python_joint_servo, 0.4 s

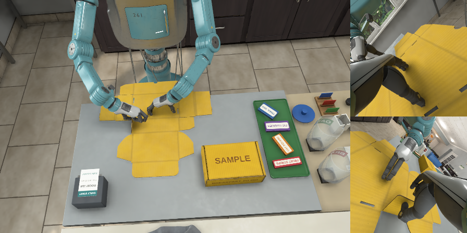R joints 57 18 -48 61 77 -63 -53, 578 -79 834, 3 10 -99, 29 95 10, 29, tips 15 16 107, 16 78 108, 6 44 74. L joints 49 11 -42 66 66 -74 -64, 512 39 796, 2 -2 -100, 3 100 -1, 96, tips 16 9 124, 21 -106 124, 5 -103 125. Torso joints 306. Base. Camera 1277 122 1950, -54 -2 -84, 5 100 -5
right.servo_j([0.996, 0.314, -0.830, 1.066, 1.351, -1.094, -0.931])
right.gripper.move(0.029)
right.move_thumb(0.015, 0.016, 0.107)
right.move_index(0.016, 0.078, 0.108)
right.move_middle(0.006, 0.044, 0.074)
left.servo_j([0.853, 0.193, -0.736, 1.152, 1.159, -1.294, -1.116])
left.gripper.move(0.096)
left.move_thumb(0.016, 0.009, 0.124)
left.move_index(0.021, -0.106, 0.124)
left.move_middle(0.005, -0.103, 0.125)
torso.move(0.306)
base.move(0.000, 0.000, 0.000)

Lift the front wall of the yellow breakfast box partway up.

right.servo_j([0.845, 0.552, -0.781, 1.524, 1.338, -1.031, -0.678])
right.gripper.move(0.062)
right.move_thumb(0.015, -0.008, 0.124)
right.move_index(0.016, 0.102, 0.125)
left.servo_j([0.858, 0.182, -0.768, 1.109, 1.120, -1.304, -1.107])
left.gripper.move(0.078)
left.move_thumb(0.015, 0.006, 0.124)
left.move_index(0.021, -0.107, 0.124)
left.move_middle(0.007, -0.084, 0.128)
torso.move(0.305)
